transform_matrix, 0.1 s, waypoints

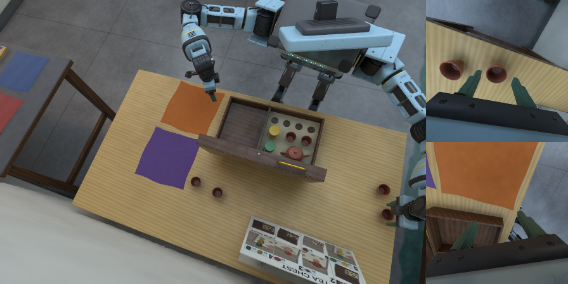R 438 -331 136, -5 7 -100, -82 -58 0, 87. L 587 555 60, 3 -9 -100, 96 28 0, 66. Base. Camera 962 108 1222, -25 -27 -93, -49 86 -11
right matrix: 0.574 -0.818 -0.048 0.438 -0.814 -0.576 0.074 -0.331 -0.088 -0.003 -0.996 0.136; gripper: 0.087
left matrix: -0.276 0.961 0.031 0.587 0.956 0.278 -0.093 0.555 -0.098 0.004 -0.995 0.060; gripper: 0.066
base: 0.000 0.000 0.000

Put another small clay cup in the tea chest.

right matrix: 0.574 -0.818 -0.048 0.438 -0.814 -0.576 0.074 -0.330 -0.088 -0.003 -0.996 0.136
left matrix: -0.276 0.961 0.031 0.588 0.956 0.278 -0.093 0.553 -0.098 0.004 -0.995 0.046; gripper: 0.065
base: 0.001 0.000 0.000
